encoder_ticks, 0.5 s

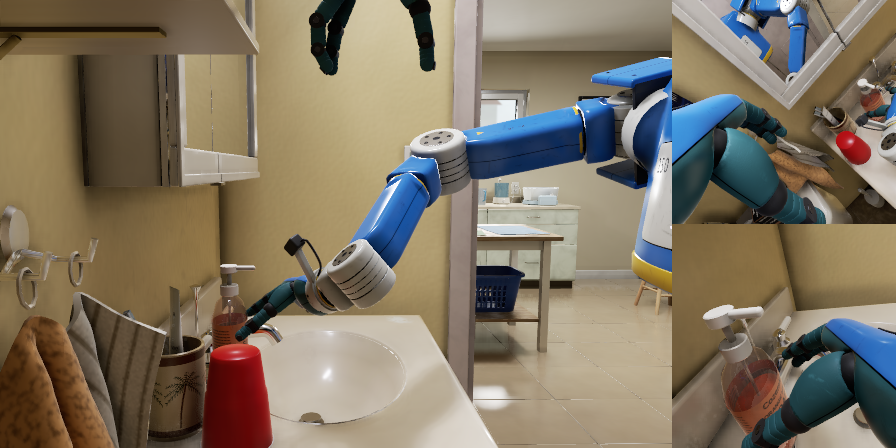R joints 80 22 -99 77 -152 91 9, 705 -51 111, 81 12 -57, 15 -99 0, 92, tips 15 -6 125, 21 101 126, 4 102 125. L joints 94 72 -49 119 87 -98 67, 493 151 464, 0 0 -100, -100 0 0, 88, tips 15 4 125, 21 -98 126, 4 -100 125. Torso joints 686. Camera 450 720 349, 15 -98 -10, -99 -15 0
2955,2294,925,2926,322,3078,2154,92,15,-6,125,21,101,126,4,102,125,3121,2867,1496,3398,3033,929,2815,88,15,4,125,21,-98,126,4,-100,125,686

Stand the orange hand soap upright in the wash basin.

2993,2246,861,2819,385,2996,2156,78,15,7,127,21,93,128,4,94,125,3120,2867,1496,3399,3032,929,2816,76,15,-5,125,21,-91,126,4,-94,125,686
